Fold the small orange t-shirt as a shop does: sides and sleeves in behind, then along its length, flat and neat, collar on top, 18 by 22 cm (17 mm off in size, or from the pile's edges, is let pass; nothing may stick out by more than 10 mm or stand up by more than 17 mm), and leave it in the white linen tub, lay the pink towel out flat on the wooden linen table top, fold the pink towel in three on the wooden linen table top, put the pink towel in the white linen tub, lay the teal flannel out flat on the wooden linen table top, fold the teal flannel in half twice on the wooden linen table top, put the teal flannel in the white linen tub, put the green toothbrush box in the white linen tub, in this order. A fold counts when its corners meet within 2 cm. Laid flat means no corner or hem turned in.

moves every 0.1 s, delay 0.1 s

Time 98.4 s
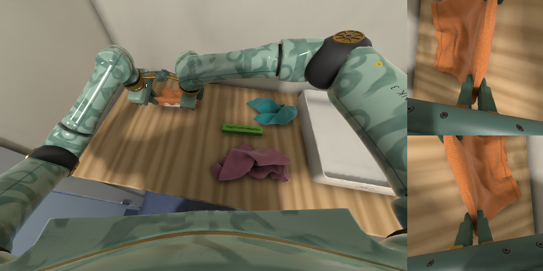C560 R485603350487593534514468594009e561535312 L453603354516594530487532406010e409580280

R502480502496502500500 L502480504496502499500e504488514
R502482501497502500500 L502481503496502499500
R501484501497501500500 L502484502497501500500
R501485500497501499500 L501485502498501500500
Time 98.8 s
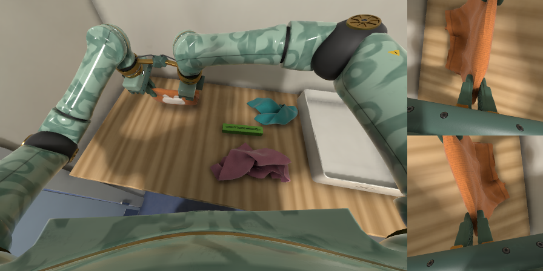C560 R486595351488595529516473595009e561530312 L454594356518595524484527405010e410574286

R501487500498501499500 L501487502498501500500
R501489500499501500500 L501489502498501500500
hold
L500498500
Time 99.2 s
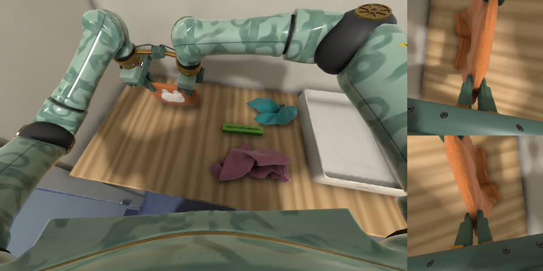C560 R487590351489596527517475595009e561527312 L454589357518596521483524404010e411569290

L500499499
R500499500
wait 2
R500495499e499497499 L500495499e495491499
R500488499e499493497 L500488499e490478499
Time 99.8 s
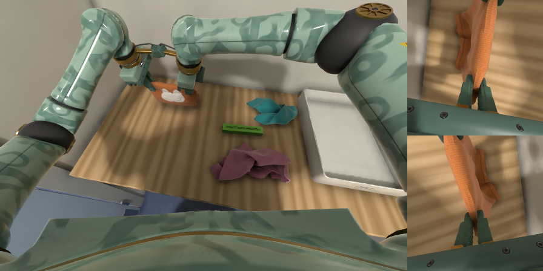C560 R487590351489596527517475595009e561526312 L454589357518596521483524404010e411569290

R500481499e499489495 L500480499e489468498
R501477498e499486494 L500476498e491464498
R500474499e499484494 L500473499e493463498
R500476500e498484494 L499476500501500500500e496468497
